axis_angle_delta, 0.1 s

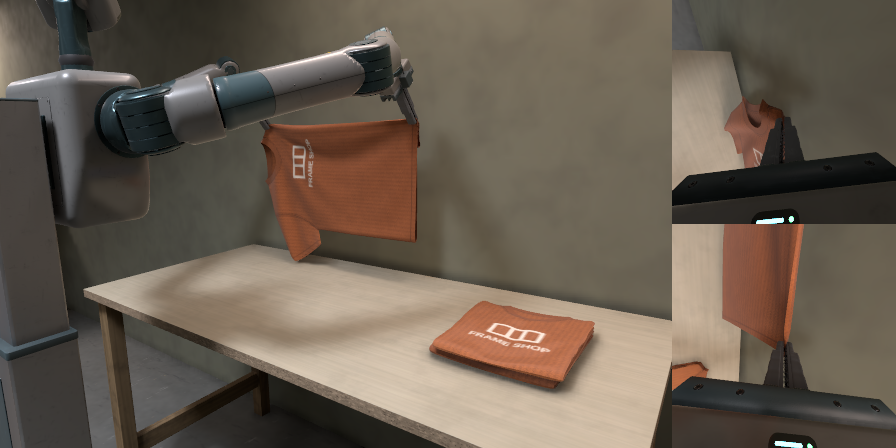R 877 -316 528, 66 0 -75, 75 0 66, 4. L 878 320 526, 65 0 -76, 76 0 65, 3. Base. Camera -419 -1070 503, 76 62 -19, 63 -78 -3

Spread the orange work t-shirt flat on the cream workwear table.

right position: 1.2 0.0 2.5; rotation: -0.05 -1.00 -0.01 3.2; gripper: 0.2
left position: 1.2 0.0 2.5; rotation: 0.03 -1.00 0.00 3.2; gripper: 0.2
base: 0.0 0.0 0.0
